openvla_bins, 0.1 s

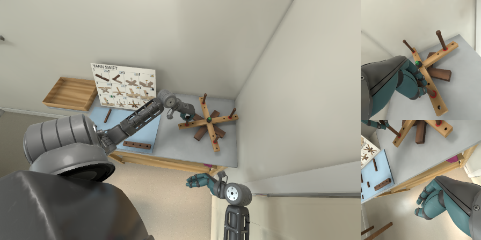R 41 289 647, -94 26 24, 22 -11 97, 10, tips 15 34 125, 21 59 125, 4 59 125, -12 60 122. L 41 -8 832, -1 48 88, -99 13 -8, 4, tips 16 -37 124, 24 -53 125, 5 -58 125, -10 -43 56. Base. Head 61 62. Camera 879, 0 -47 -88

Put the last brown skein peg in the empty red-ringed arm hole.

128 128 128 128 128 128 27 128 128 128 128 128 128 128 128 128 128 128 128 128 128 128 128 128 128 6 128 133 130 129 126 129 128 125 130 128 128 128 128 128 128 128 128
